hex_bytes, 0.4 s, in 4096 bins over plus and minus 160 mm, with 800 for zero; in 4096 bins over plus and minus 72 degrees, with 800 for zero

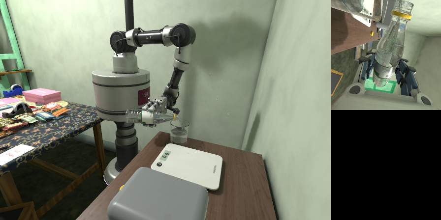R -59 275 623, -33 0 -95, -1 -100 0, 59. Camera 392, 1 37 93, 100 -3 0

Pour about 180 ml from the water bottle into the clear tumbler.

8038157FF7FC8007EBA05
